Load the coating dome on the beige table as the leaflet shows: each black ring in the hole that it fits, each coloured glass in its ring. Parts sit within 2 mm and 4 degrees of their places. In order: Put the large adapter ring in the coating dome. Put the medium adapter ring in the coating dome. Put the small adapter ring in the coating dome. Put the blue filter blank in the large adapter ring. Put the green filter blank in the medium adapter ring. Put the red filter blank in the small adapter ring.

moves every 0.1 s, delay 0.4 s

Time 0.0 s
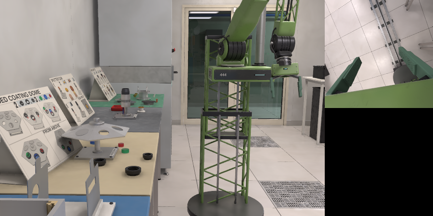C509 R637550631501593463402507517104e637375653

hold
B499500496
B497500486
B494500471
B491500457
B488500445
B485499436
B484498429
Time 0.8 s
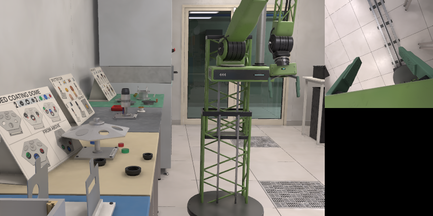C509 R633550631499593463402507520104e635375653

B483497426
B484496426
B485496428
B486495433
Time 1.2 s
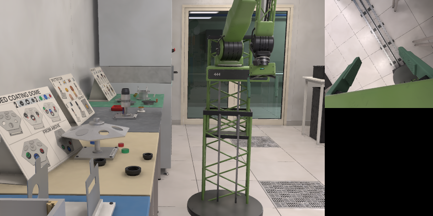C509 R606550634493593464407507536104e614375654

B488495442
B491496453
B494496466
B496498480
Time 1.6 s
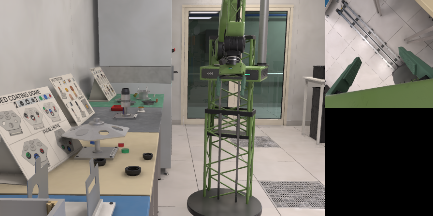C509 R572550644486593466417508555104e584375662

hold
hold
hold
hold
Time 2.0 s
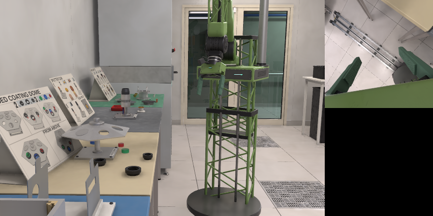C509 R552550653482593468425508565104e565375671

hold
hold
hold
hold
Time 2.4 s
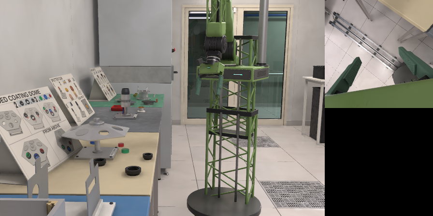C509 R552550654481593468425507566104e563375672

R501506489500500497469
R501512476499500494500
R497516464499500493500
R491516457499499492500
R484513453500500493500
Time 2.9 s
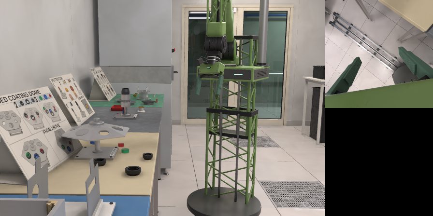C509 R552550654481593468425507566104e563375672

R477512452501501495500
R475510452502501497500
R473510453503501499500
R471509453504502501500
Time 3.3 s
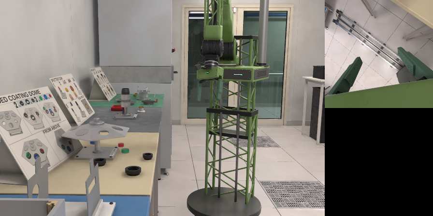C509 R551556640490594467426515565093e559381668

R471507453505502502500
R471507454505502503500
R469507454505502504500
R468507453504502506500
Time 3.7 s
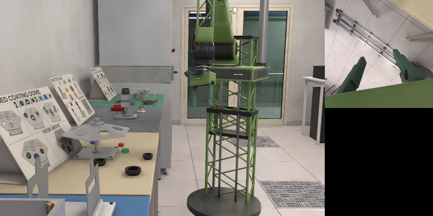C509 R540560620495595471428517567073e552388664

R467507452503503508500
R468509454501503509500
R468511455499503510500
R469511458497503511500
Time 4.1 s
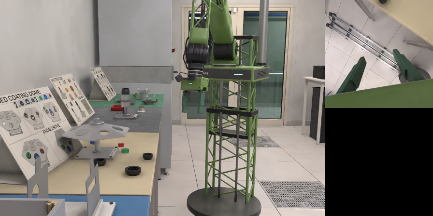C509 R528564600490597479429508570073e549397658

R472511461495502512500
R474511465493502512500
R474511466492501511500
R475512467492501511500
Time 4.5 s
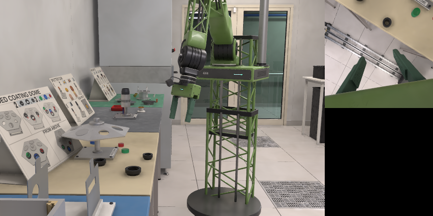C509 R514568581478596482432498573073e548409650

R476512468491500510500
R478512469490500510500
R477513471489500509500
R477514471488499509500
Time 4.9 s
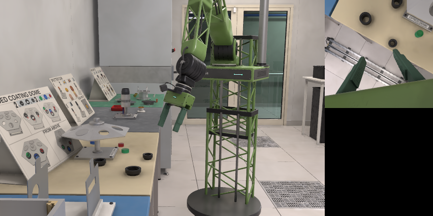C509 R502573566462589476435493576073e547421644

R475515470488498510500
R475517470487498510500
R476519470487498510500
R479520475489498508500
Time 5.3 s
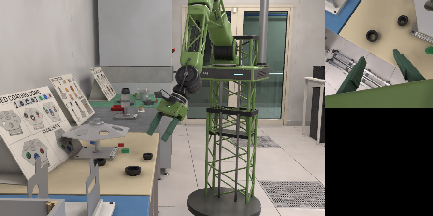C509 R491578553450579465437494577073e545434639

R483519483493499505500
R490514491496499502500
R496507497
hold
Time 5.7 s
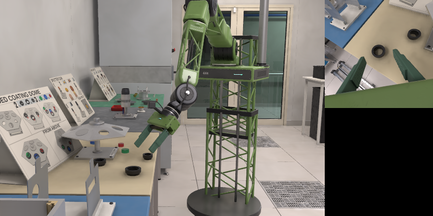C509 R480584540440564452436498577073e540450634

R501500500
hold
hold
R500501500
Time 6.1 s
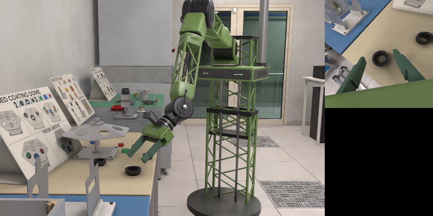C509 R475590535438558447435500576073e538460633

R497507497
R494514495500501501500
R492518493
R493516493500500500500
R494511494
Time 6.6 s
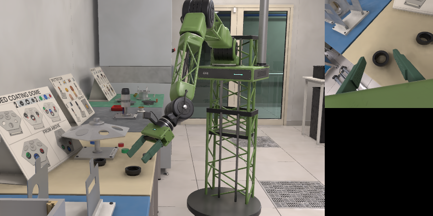C509 R475590535438558446435500576073e538460633

R496508496
R498504498
hold
hold
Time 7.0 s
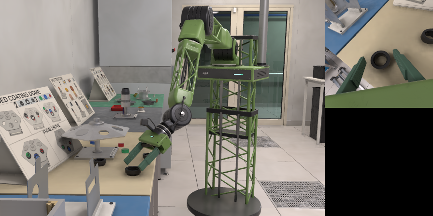C509 R472596532438557447435500576073e536468631

hold
R500500500500500500460
R500500500500500500460
R500500500500500500460
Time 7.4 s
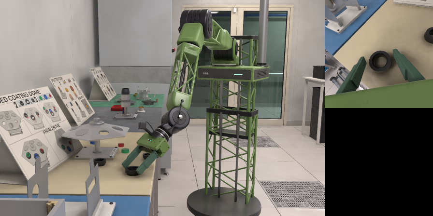C509 R471599531438557447435500576073e536471631

R500500500500500500460
R500500500500500500490
R500500500500500500490
R500500500500500500490
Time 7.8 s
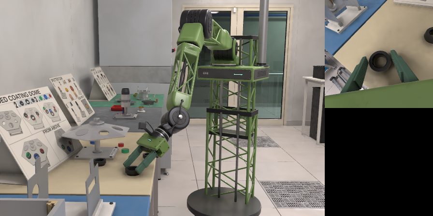C509 R471599531438557447435500576055e536471631

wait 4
R503490505
R504479511501501500500
R497468518503501501500
R487465525506502502500
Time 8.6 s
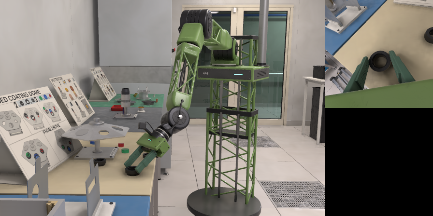C509 R471599531438557447435500576054e536471631

R482463532506503503500
R483463538505502504500
R484467543503501507500
R484471546500500509500
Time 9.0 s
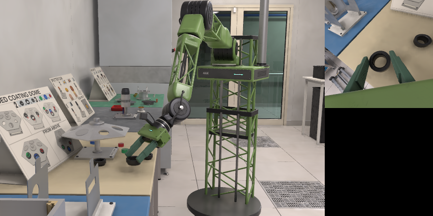C509 R471589537437558449436497577054e536462633

R486475548498499510500
R487478549497498510500
R487482549496497509500
R488486547496496509500
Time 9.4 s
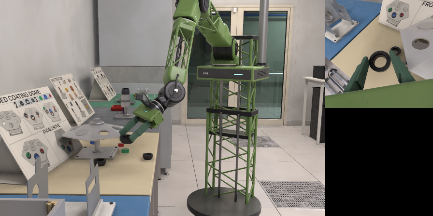C509 R464574553431555453438488577054e532444639

R488492541497498508500
R489500533498501507500
R490509520
R492515508500501502500
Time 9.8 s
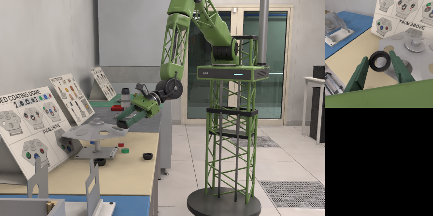C509 R459566574426543448437483576054e526433646

R496510502
R499504500
hold
hold
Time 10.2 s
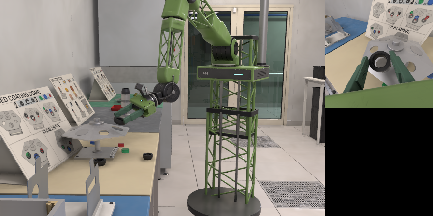C509 R455566585423536447438480576054e520433650

hold
hold
R498504501
R497508502
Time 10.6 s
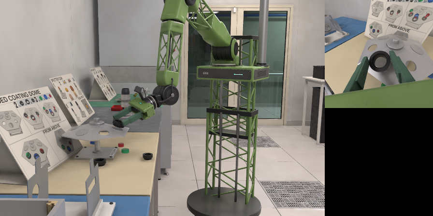C509 R454568586423536447438480576054e519435649

R496509501
R497507500
R498506500
R499505500
hold
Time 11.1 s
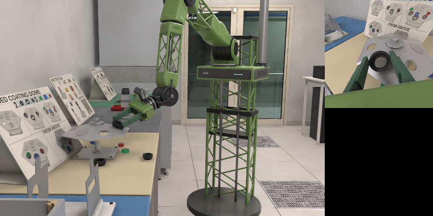C509 R453570586423536447439480576054e518437649

hold
hold
R500500500500500500511
R500499500
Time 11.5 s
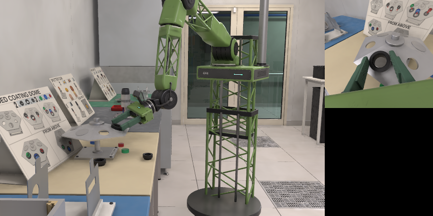C509 R452573586423536447439480576054e517439648

hold
hold
hold
hold
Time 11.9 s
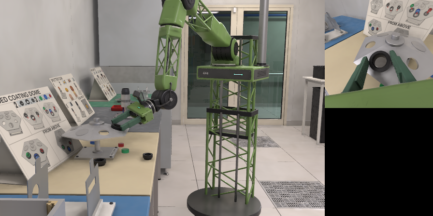C509 R452573586423536447439479576061e517440648

hold
R505491500500501500500
R510483498500503500500
R512482489499508499500
R509490479498513499500
R507496471497516499500
R506499469497518498500
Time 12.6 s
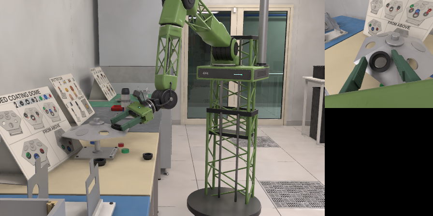C509 R453572586423536448439480577065e518438648

R504502468497519498500
R504505467496519498500
R504508468496519498500
R504508468496518498500
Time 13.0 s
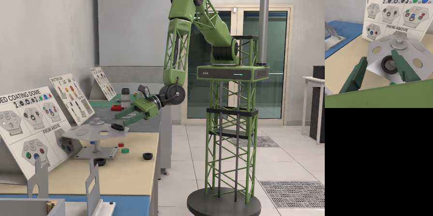C509 R457566579416535460452483586065e528437644

R504513470496518498500
R502518473496518498500
R498531479496517497500
R494541486495516497500
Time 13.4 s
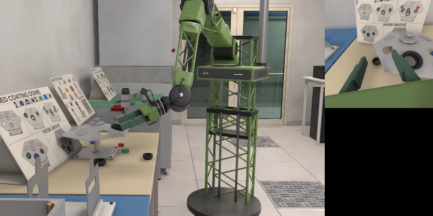C509 R458568565409537483477489597065e538448636

R487541497496515498500
R480534506496513498500
R477523510497509499500
R479515509499504499500
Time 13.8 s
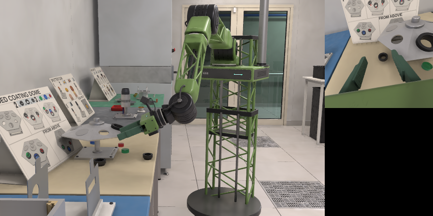C509 R459576554408540505503495600065e542470629

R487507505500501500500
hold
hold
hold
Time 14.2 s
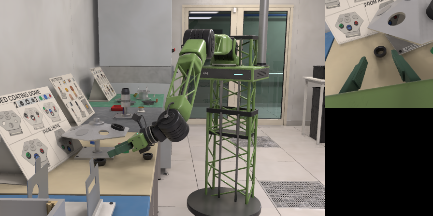C509 R451591555412544520522500597065e538493629

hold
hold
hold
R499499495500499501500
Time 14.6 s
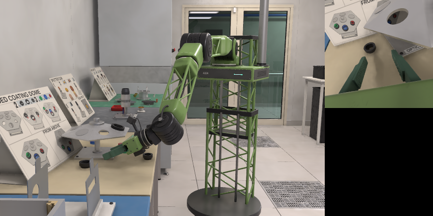C509 R448593556413544521523500597065e536496629

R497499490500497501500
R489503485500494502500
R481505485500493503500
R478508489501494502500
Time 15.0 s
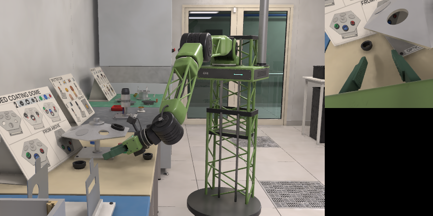C509 R448592556413544521523500597065e536495629

R481506494500496502500
R489502498500498501500
R496502500
hold
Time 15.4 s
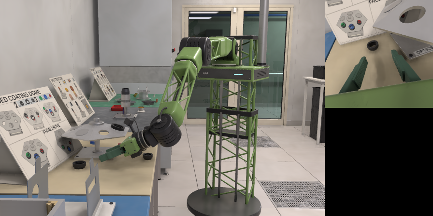C509 R444593551410541515517500599065e534501630

R500500500
hold
hold
hold
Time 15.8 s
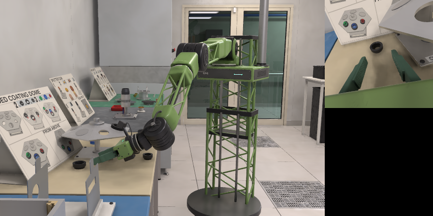C509 R439595549409540512513500599065e532506631

R509499499500497502500
R518498499500495504500
R518498499500493505500
R511500499500493504500
R505501500500496503500
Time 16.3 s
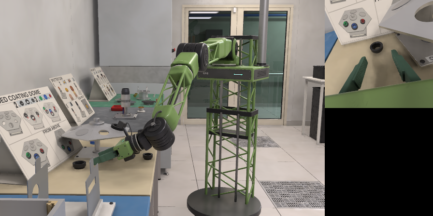C509 R439595549409540512513500599065e532506631

hold
hold
hold
hold
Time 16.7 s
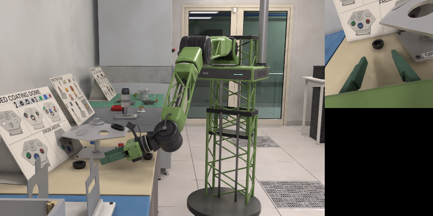C509 R445594549406534503503500600065e535499630

hold
R483503500
R467505501
R457508502
R459505501
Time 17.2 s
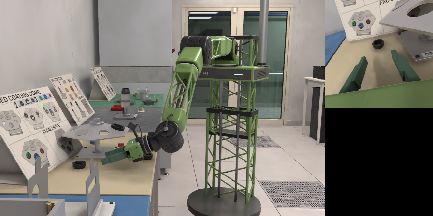C509 R445594549406533503503500600065e536498629

R466504501500499500500
R472504501
R481502500
R488502500
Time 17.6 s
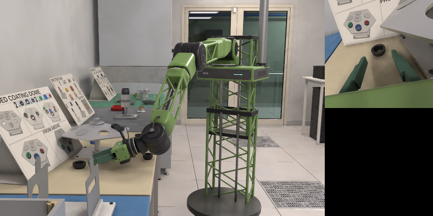C509 R432596549406533503504500600065e529505632

R494500500
hold
hold
hold
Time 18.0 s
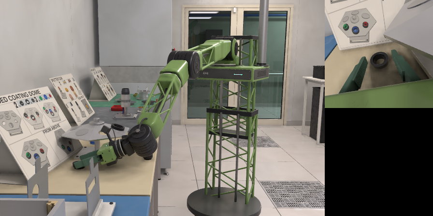C509 R421598549406533503503500600065e523514636

R500500500500500500460
R500500500500500500460
R500500500500500500460
R500500500500500500460
R500500500500500500490
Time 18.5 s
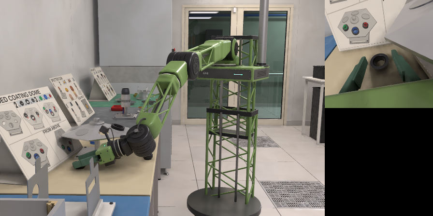C509 R420598549406533503503500600065e522515636

R500500500500500500490
R500500500500500500490
hold
hold
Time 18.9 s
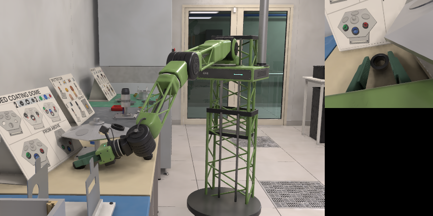C509 R420598549406533503503500600046e522515636

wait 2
R507499500
R514497500
R521495499
R523494499
R527492497501500500500
R529488494502499500500
